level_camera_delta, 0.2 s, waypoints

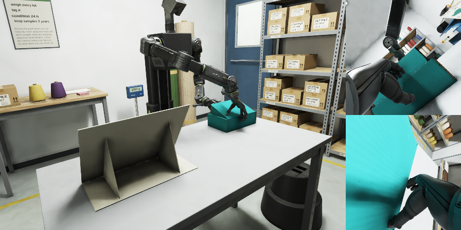R 340 401 1222, -34 87 -34, 92 38 4, 81, tips 12 -11 102, 17 80 106, 3 90 105, -11 90 102, -24 88 86. L 264 404 1393, 38 62 -68, -30 78 54, 54, tips 13 -7 105, 18 -75 105, 3 -72 105, -11 -72 102, -23 -75 92. Base. Camera 1281, -2 29 96, 100 5 0

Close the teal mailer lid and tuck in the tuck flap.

R499508501500500499487t507505501i501497501m500500500r500499500l501499501 L512472522507503504499t500500500i500502500m500500500r500500500l500499500 B500500500
